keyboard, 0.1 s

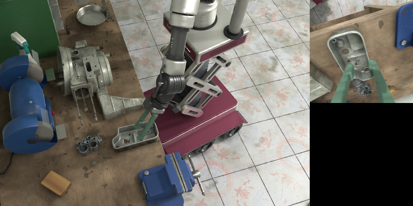R -20 1163 658, -39 90 -20, 24 -11 -96, 34. Camera 1244, 3 83 56, 100 -3 0

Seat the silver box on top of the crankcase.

> a3 w6
